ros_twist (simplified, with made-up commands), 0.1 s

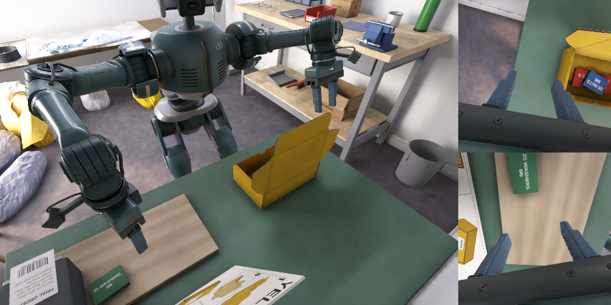R 551 -415 117, 1 1 -100, -96 -27 -1, 74. L 492 212 183, 35 0 -94, 2 -100 1, 52. Base. Camera 890 -380 580, -63 39 -67, 54 84 -1

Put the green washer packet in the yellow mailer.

right_twist: {linear: {x: 0.047, y: -0.220, z: -0.050}, angular: {x: -0.03, y: -0.02, z: -0.48}}
right_gripper: {position: 0.074}
left_twist: {linear: {x: 0.000, y: 0.000, z: 0.000}, angular: {x: 0.00, y: 0.00, z: 0.00}}
left_gripper: {position: 0.052}
cmd_vel: {linear: {x: 0.000, y: 0.000}, angular: {z: 0.00}}
